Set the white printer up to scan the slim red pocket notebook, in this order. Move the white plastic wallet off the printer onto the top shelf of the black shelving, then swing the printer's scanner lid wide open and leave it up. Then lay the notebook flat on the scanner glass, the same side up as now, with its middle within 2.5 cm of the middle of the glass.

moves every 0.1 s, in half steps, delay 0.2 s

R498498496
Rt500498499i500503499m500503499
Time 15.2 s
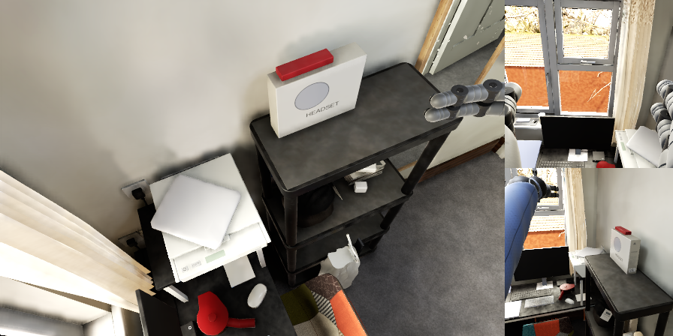C558 R568598306407507463463503593152t500408677i515590678m485590678e745645342

Rt500490494i500510495m500510495
Rt500481487i500520488m500520488
Rt500477483i500524484m500524484
Rt500481485i500520486m500520486
hold
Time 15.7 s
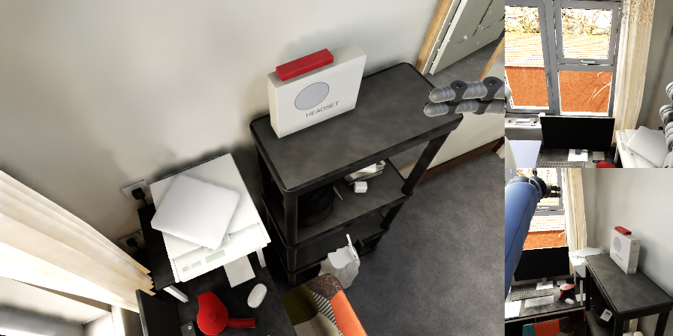C558 R568598306407507463463503593152t500395669i515603671m485603671e745645342

Rt500496496i500505496m500505496
hold
hold
R488506499500502498500
R473518503500504496500
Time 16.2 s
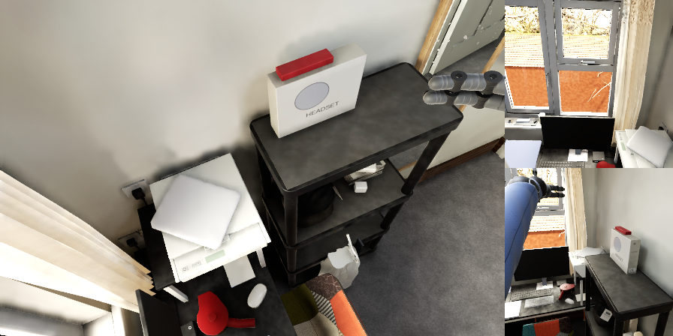C558 R568598306407507463463503593152t500381656i515619660m485619660e745645342

R455534509501506492500
R436550516501508488500
R421562521502510486500
R415568522504512484500
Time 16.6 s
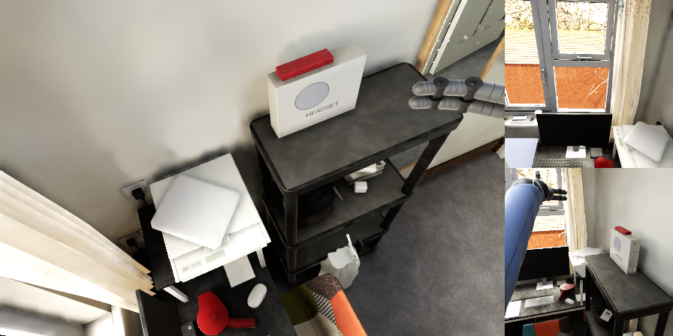C558 R562603308407511466466504594152t500381656i515619660m485619660e741644344

R415570524504514484500
R413570524502514484500e437482519
R415570524502514484500
R415572524504514482500
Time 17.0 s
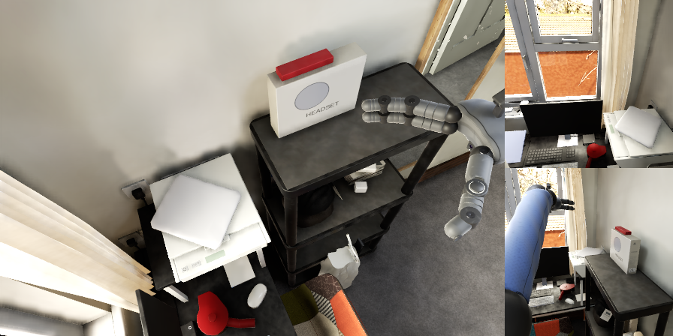C558 R542620315406522474475506597152t500381656i515619660m485619660e724640350

R413572524504516482500
R411572523502516482500
R413570524502514482500
R412570526504514484500
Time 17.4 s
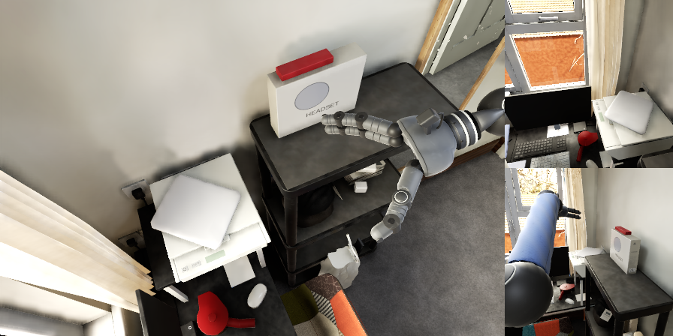C558 R525636321407534483485507599152t500381657i515619660m485619660e707636353

R412570526504514484500e415484506
R413572524504516482500
R413570524504516482500
R413570524502516484500
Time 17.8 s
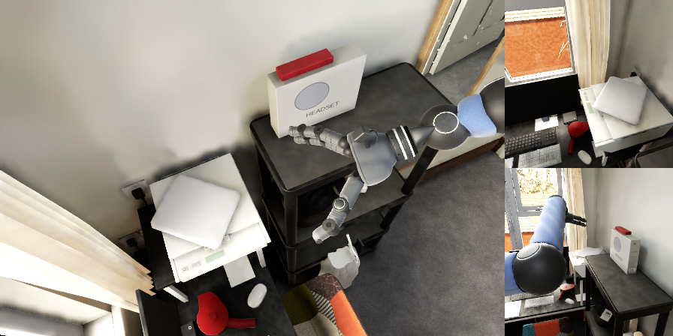C558 R509649327410543490493507600152t500381657i515619660m485619660e693634355

R412570526502514484500
R412572526504514482500
R412572526504514482500
R413570524504516484500
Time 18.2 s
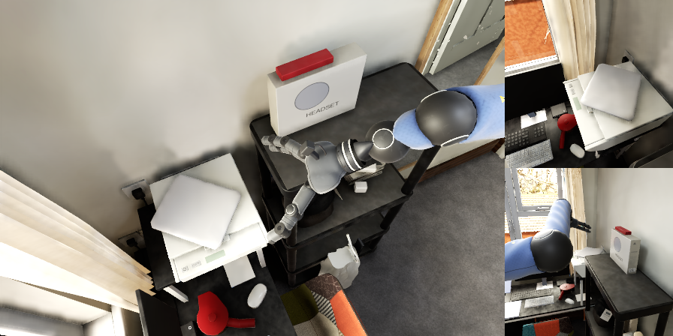C558 R491665333416554499503506600152t500381657i515619660m485619660e672632354

R413570524504516484500
R412572526504514484500
R412570526504514484500
R410572525504514484500
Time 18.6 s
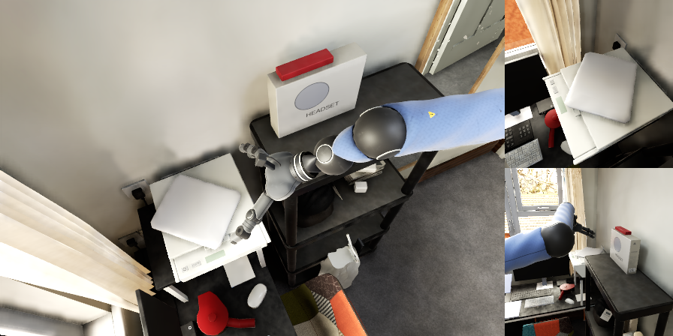C558 R473680339423563508512503599152t500381657i515619660m485619660e650631351

R411572523504516484500
R412572526504516484500
R415568524504514484500
R419564522504512486500
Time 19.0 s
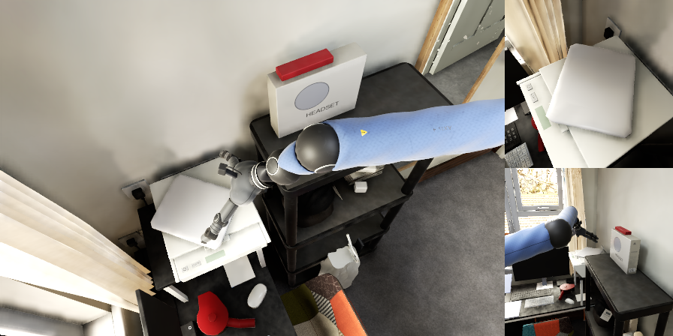C558 R455696346432571515522500598152t500381657i515619660m485619660e626632343

R433552518503510490500
R452538514503508492500
R475518507502506496500
R492506501
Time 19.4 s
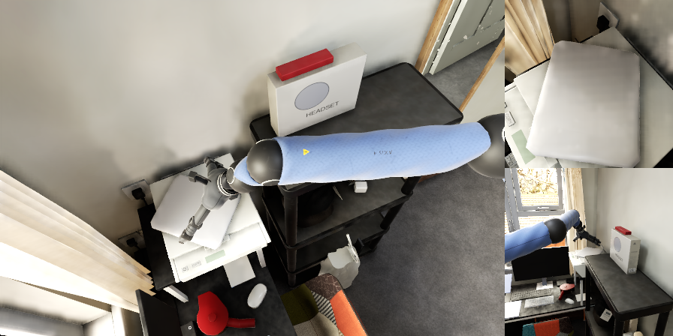C558 R439710351440578521528496596152t500381657i515619660m485619660e600637330

R502498500502502500500
hold
hold
R500498496
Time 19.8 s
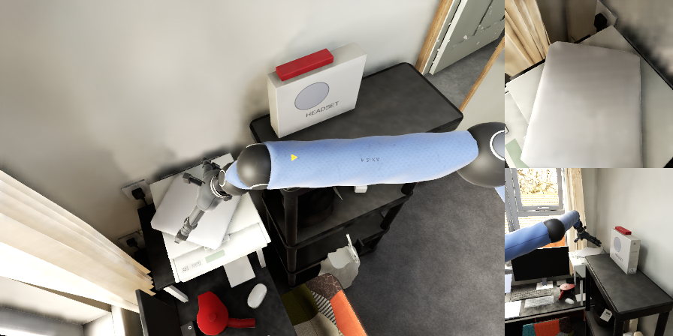C558 R438711352441578522530495595152t500381657i515619660m485619660e598638328

hold
R501496494
hold
hold
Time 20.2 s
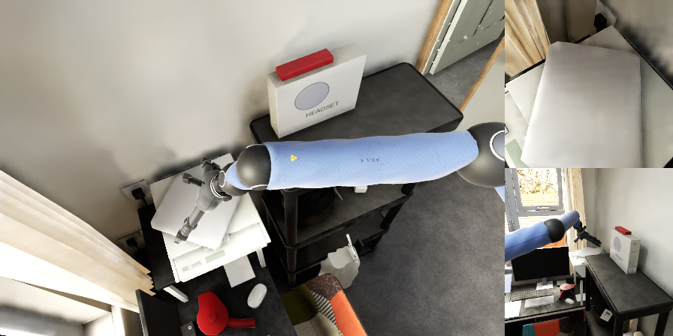C558 R438711352441578523530495595152t500381657i515619660m485619660e598638328

hold
R496514502
R487534507
R476560511500502500500
R472576517
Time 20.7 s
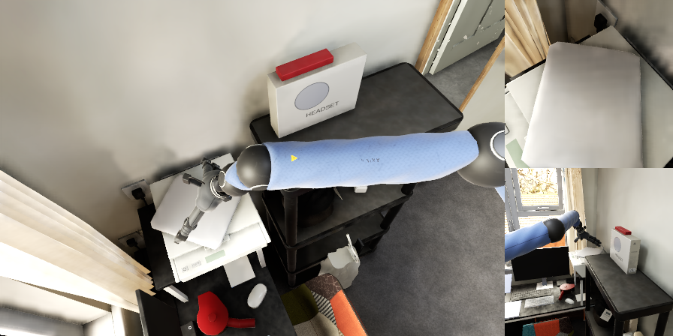C558 R438712352441578523530495595152t500381657i515619660m485619660e597638328

R474580515502502500500
R481570510
R489554505
R496538500
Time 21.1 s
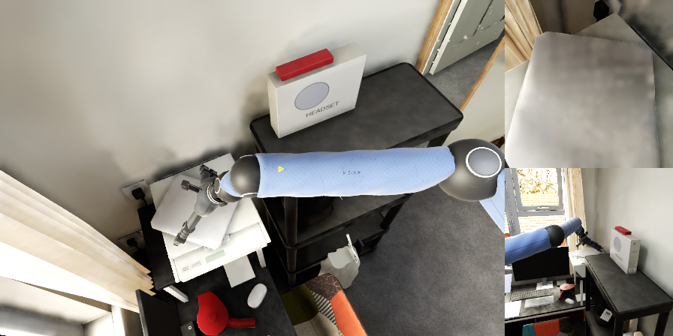C558 R432727355442578523531495595152t500381657i515619660m485619660e591647326

R500518498
R502504498
hold
hold
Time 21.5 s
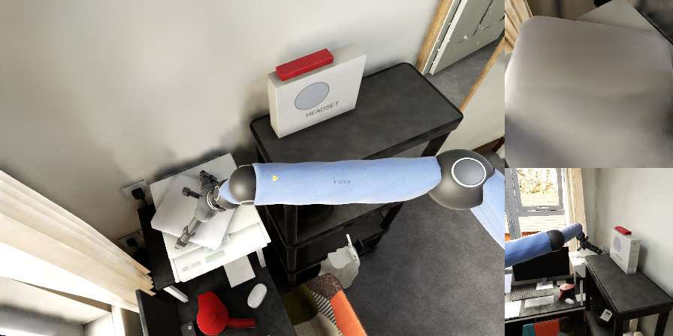C558 R430735356442578523531495595152t500381656i515619660m485619660e589653325

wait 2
Rt500509508i500490506m500490506
Rt500513511i500487509m500487509
Rt500513511i500488508m500487508
Rt500515511i500491506m500490507
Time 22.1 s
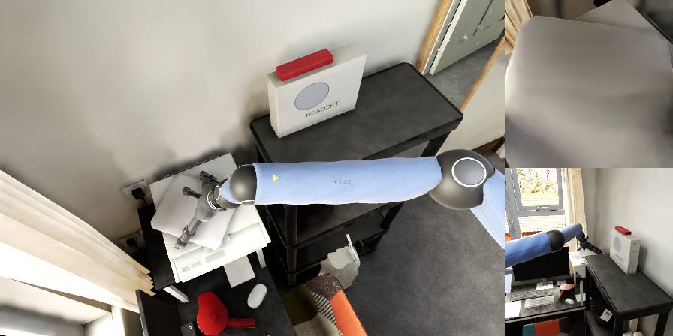C558 R430735356441578523531495595152t500384660i515612665m485614663e589653325

Rt500515511i500493505m500491506
Rt500509506i500494504m500486509
Rt500504502i500494503m500495502
Rt500509505i500499500m500494503
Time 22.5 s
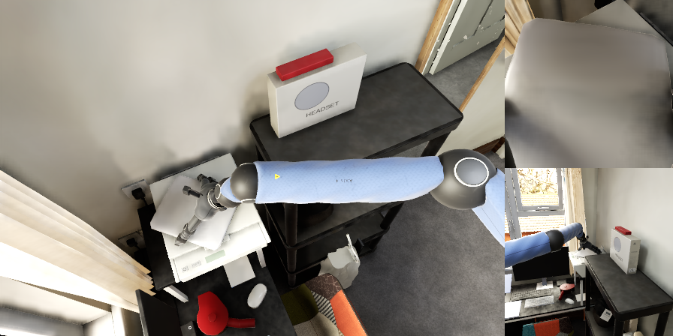C558 R431734356441578522531496595152t500391667i515602671m485610667e589653325

Rt500518510i500494503m500488506
Rt500528513i500488505m500482509
Rt500533514i500482507m500476511
Rt500531513m500475512
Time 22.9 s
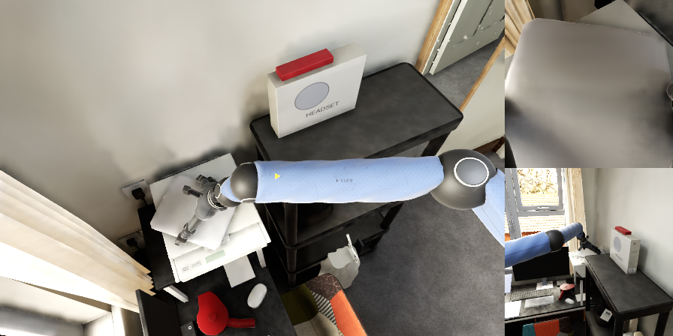C558 R431734356441578522531497595152t500392667i515598673m485610666e589653325

R498506500t500532514i500488505m500472513
R498494500i500490504
R498480500t500530513i500491504m500473513
R500466498t500524510i500496502m500476512
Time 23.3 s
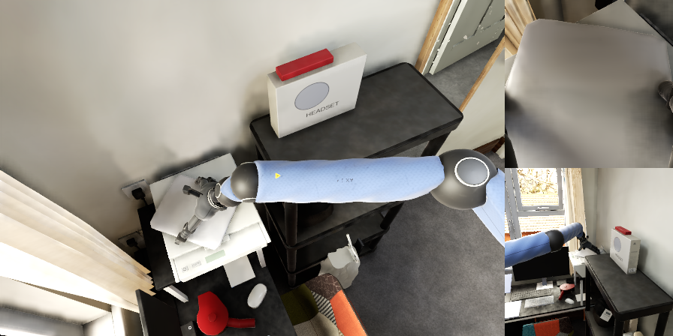C558 R431734356441578522531497595152t500395669i515590677m485609666e589653325

R500464496t500513505i500500501m500482509
R502468498t500501500i500506498m500491504
R502476498t500488495i500509496m500501500
Rt500484493i500511495m500506498
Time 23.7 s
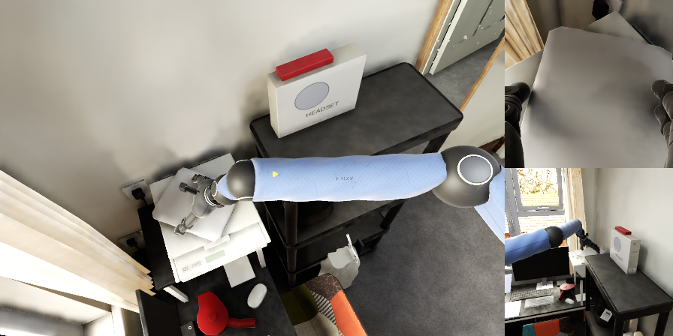C558 R430728356442578524531494595147t500419680i515585680m485591676e589649324

Rt500488495
hold
hold
hold
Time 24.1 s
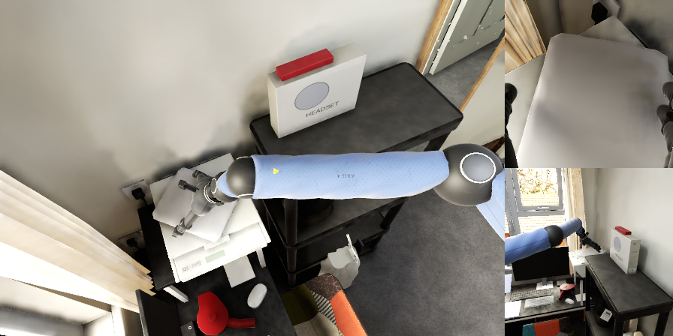C558 R431726356442578524531494595152t500403674i515595675m485596675e589647324

Rt500498499i500502499m500502499
Rt500489493i500511493m500511493
Rt500482486i500519487m500520487
Rt500481485i500520487m500520487
Rt500488489
hold
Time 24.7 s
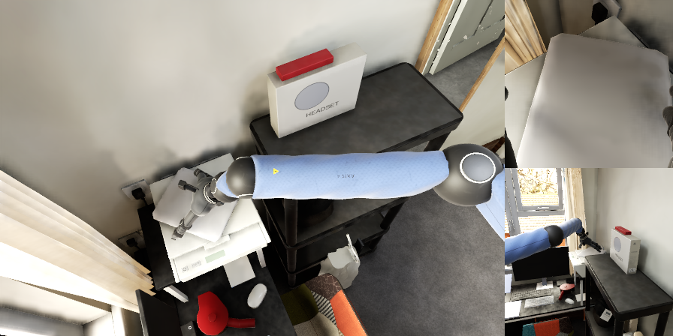C558 R430726356442578524531495595152t500393667i515605669m485605669e589647324

Rm500502498
hold
hold
R505504513500502500500
R509514527500504500500
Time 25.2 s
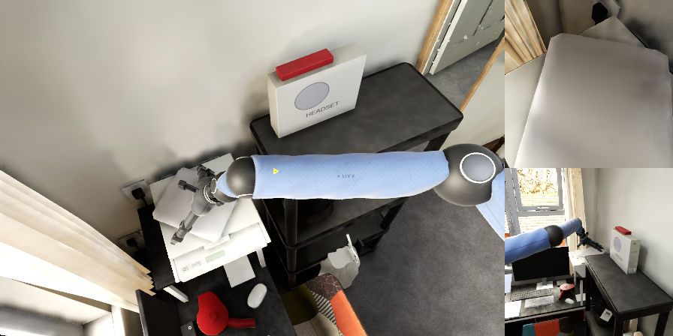C558 R430726356442578524531495595152t500381656i515618660m485618660e589647324

R510528533500506500500
R509538529500506500500
R504540515
R504534502
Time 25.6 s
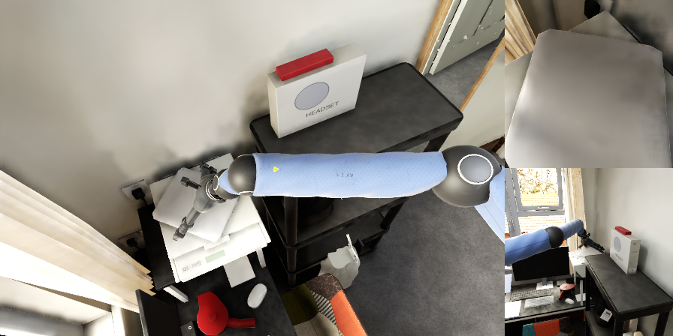C558 R432729361442578525533495594152t500381656i515618660m485618660e589649324

R502518496
hold
hold
Rt500510509i500491505m500491506
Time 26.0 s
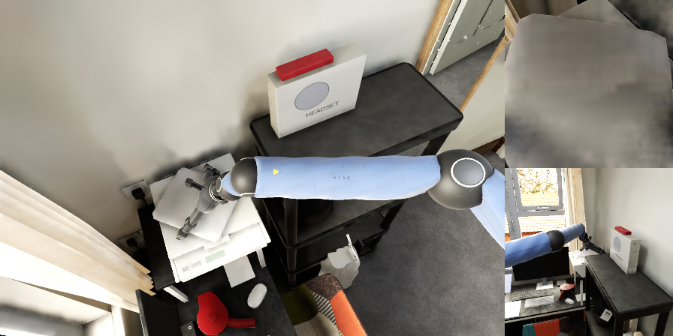C558 R432736363443578525535495594152t500380656i515618660m485618660e589653325

Rt500513511i500487508m500487508
Rt500514512i500488508m500487509
R500504500t500513508i500494503m500490505
Rt500523513i500486506m500481510
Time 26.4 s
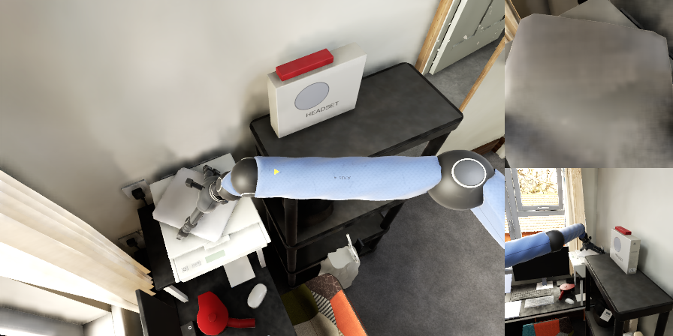C558 R432735363442578525535496594152t500382659i515611664m485616662e589653325

Rt500533515i500479508m500473512
Rt500532515m500474512
Rt500533514i500484507m500473513
Rt500530514
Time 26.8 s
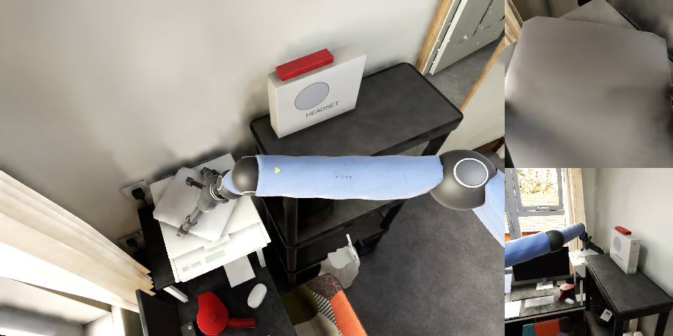C558 R432734363442578524535497594152t500392666i515596672m485609666e589653325

Rt500524512i500496504m500478512
Rt500517509i500501501m500483510
Rt500508504m500491505
R500512500t500500499i500499499m500500499
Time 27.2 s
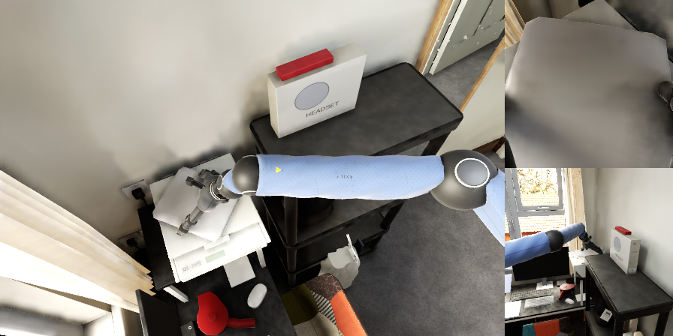C558 R432734363442578524534497594152t500394668i515590676m485609667e589653325

R502510498t500499498i500500499m500501498
Rt500498498i500502499m500503497
Rt500498498i500504500m500504497
Rt500494495i500511497m500509495
R501506494t500490491i500527484m500510494
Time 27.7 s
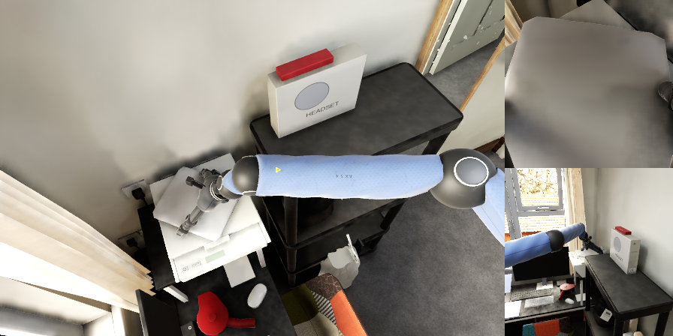C558 R432734363442578525535496594152t500390664i515591675m485610665e590653325

Rt500490491i500532478m500509495
Rt500493493i500521485m500505496
Rt500496495i500505495m500502498
Rt500500499i500498501m500498501
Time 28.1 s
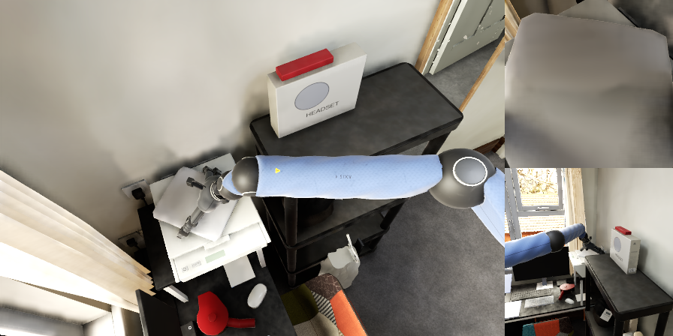C558 R433736363443578525535496594152t500381656i515615663m485621659e590653325

Rt500502503i500498501m500497502
Rt500502503
hold
hold
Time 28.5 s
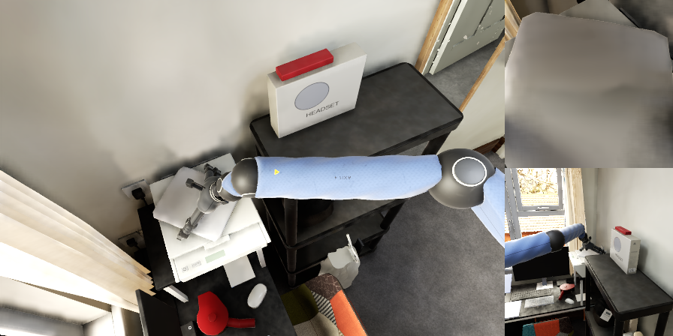C558 R432736363443578526535495594152t500379654i515618660m485620659e590653325

hold
Rt500501501
Rt500502501
R502498500
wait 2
Rt500503503m500498502
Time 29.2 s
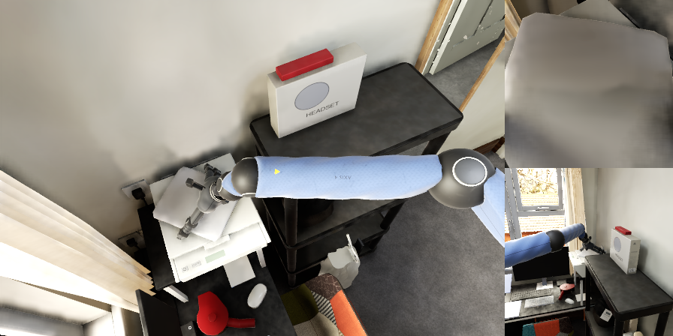C558 R433736363443578525535495594152t500381656i515618660m485619660e590653325

Rt500506507m500494506
Rm500489508
Rt500510509m500486509
Rt500516512m500486509
Rt500519513
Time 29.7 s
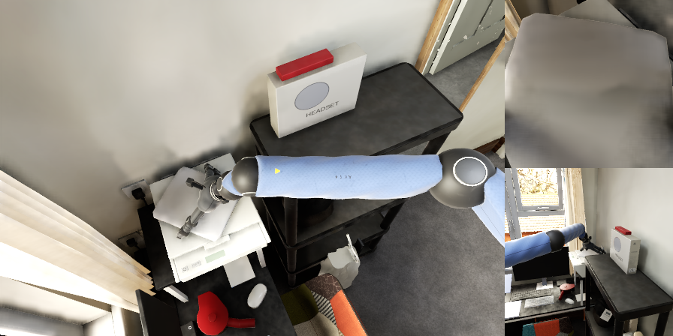C558 R433735363443578525535495594152t500383660i515618660m485616663e590653325

Rt500520513
R500508500t500520512
Rt500520511
Rt500521511
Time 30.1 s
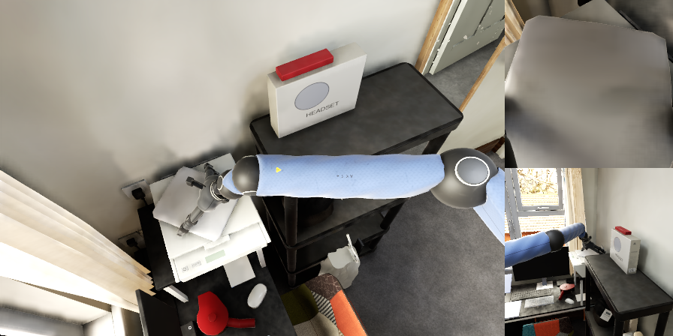C558 R433734363442578524534497594152t500393669i515618660m485611667e590653326

Rt500521511
Rt500521510
Rt500521510
Rm500485509
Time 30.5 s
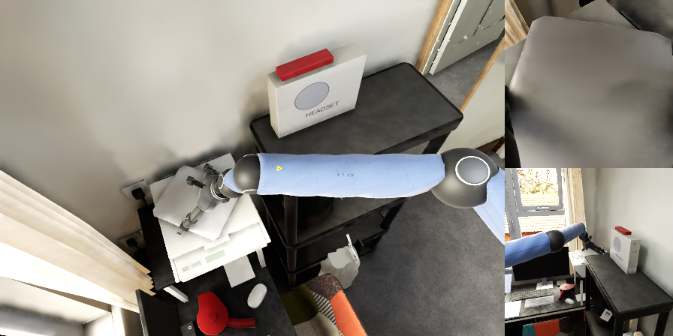C558 R433734362441578523534498594152t500398672i515618660m485614665e590653326

R502508500504500498500
R502504500500500500500
R502500500
R502496498
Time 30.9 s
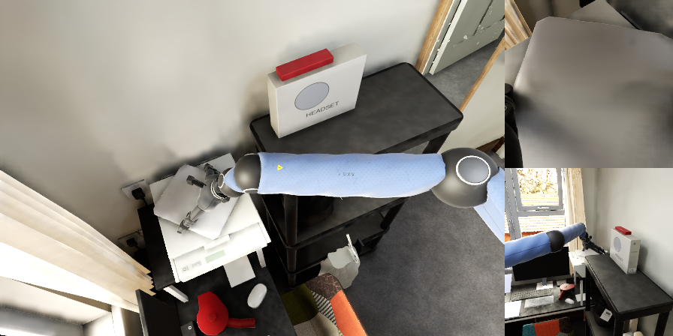C558 R433734362441578522534499594152t500402675i515618660m485617663e591653327

R502490496
R500484496502500500500t500514506
R500480496t500512505m499484510
R502476498t500512504m499490506
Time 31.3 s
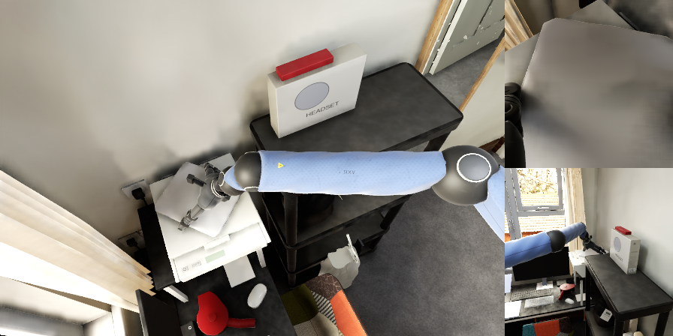C558 R433732363441578523534498594152t500412679i515618660m485615664e591651327

R502470498t500513504m500491505
R500468498t500510503i500499500m500494503
R500470496i500499500
R502476496i500501500
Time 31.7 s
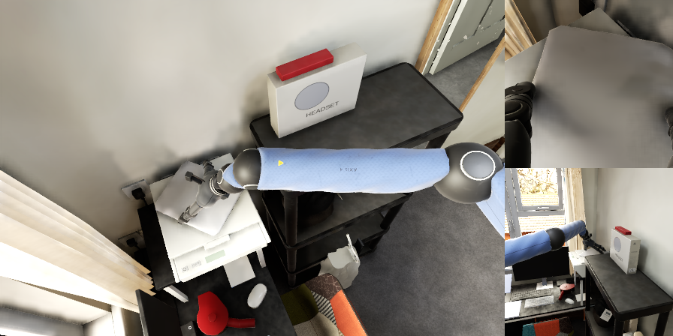C558 R433727363441578522534499594152t500426684i515618660m485602672e592648326

R502486496i500502499
hold
hold
hold
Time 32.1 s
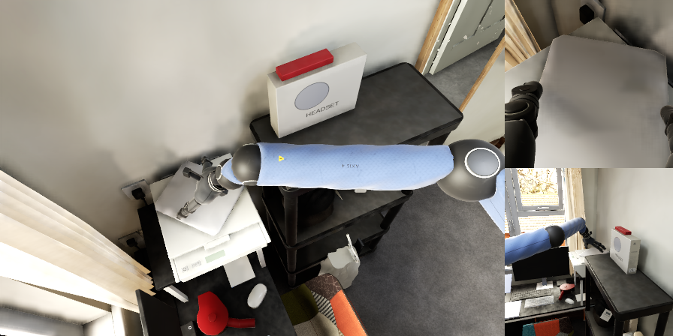C558 R433723363441578522534499594152t500430686i515618660m485599673e592647326

Rt500480492i500486509m500504497
Rt500457477i500494503m500511492
Rt500455473i500503498m500518488
Rt500471480m500516489
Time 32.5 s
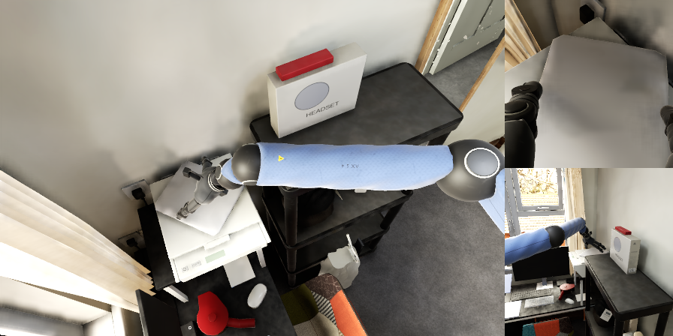C558 R433724363441578522534499594152t500421683i515612665m485601672e592647326

Rt500486488
Rm500504497
hold
hold
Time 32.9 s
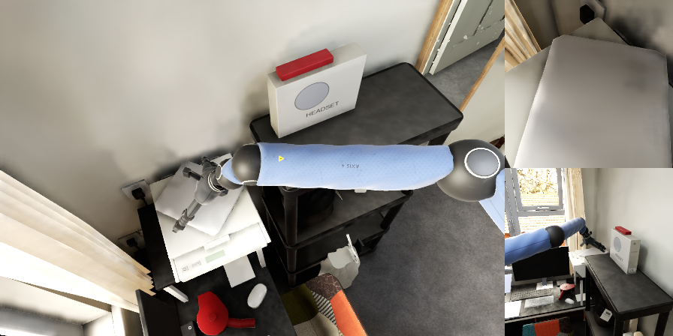C558 R433724363441578522534499594152t500384659i515618661m485617661e592647326

hold
R507506507502504498500
R512518516504508497500
R514532518505510495500
R512542516504510497500
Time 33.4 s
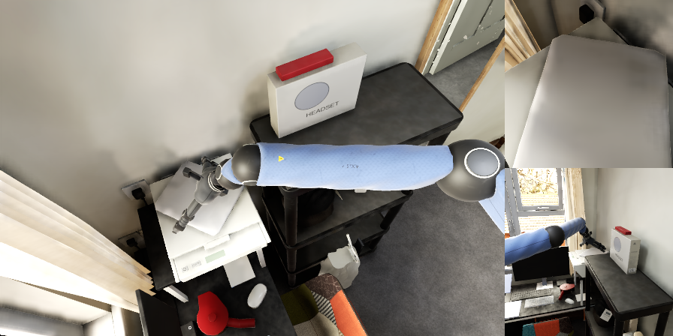C558 R433724363441578523535499594152t500381657i515618660m485618660e592647326

R507540509
R504532502502502498500
R502514498
R502504496500500500500
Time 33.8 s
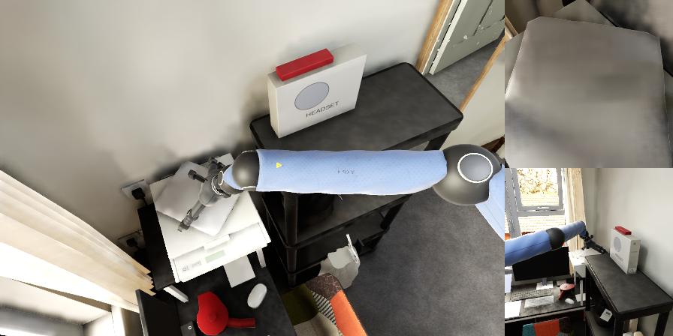C558 R435733367445579528540495591152t500381657i515618660m485618660e591650326

hold
hold
Rt500504504i500495502m500495503
Rt500512510i500487508m500487508
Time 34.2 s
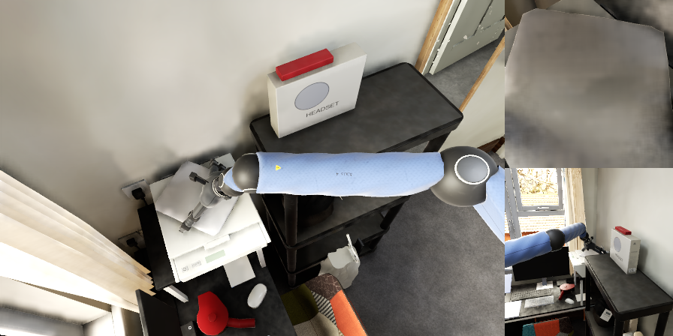C558 R436735367445579529540495591152t500381657i515618660m485618660e590652326

Rt500512510i500488508m500487508
Rt500512510i500488509m500489508
Rt500513509i500488508m500487509
R500502498t500502501i500499500m500498501
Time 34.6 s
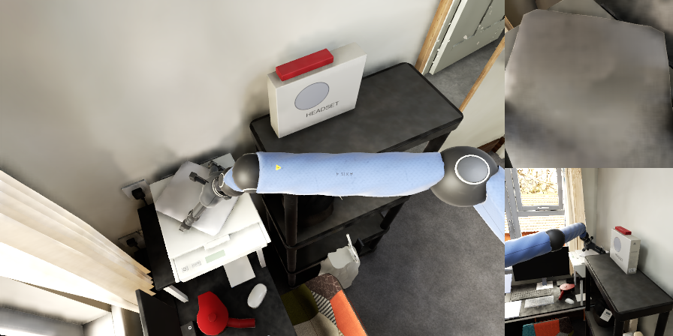C558 R436734367445579528540495591152t500388663i515608666m485609666e590652326

Rt500504501i500499499m500494502
Rt500508504i500498500m500491504
R502502496t500510505i500495502m500490505
R511502489t500511506m500490505
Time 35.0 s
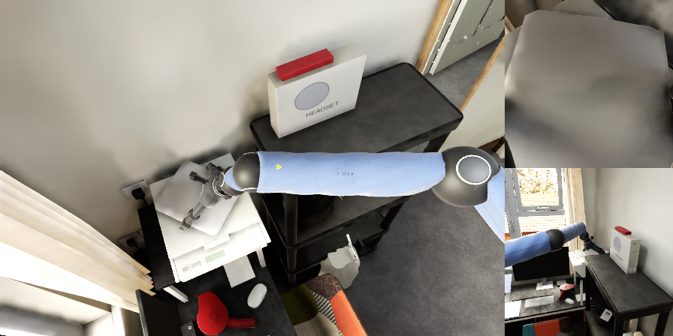C558 R436734367445579528540496591152t500390665i515602671m485608667e590652326

R524502483502498498500i500497502m500489506
R542502473502494498500
R554502466502494498500e556502541
R561504461502492498500i500499500m500488506e557500541
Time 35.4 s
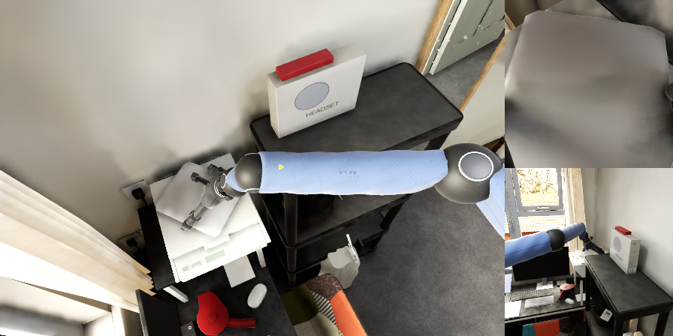C558 R437734366445579528540496591152t500392666i515597673m485608667e593651328

R564504457502492498500i500499500
R562504455502492498500
R562504455502492498500
R559504459502492496500
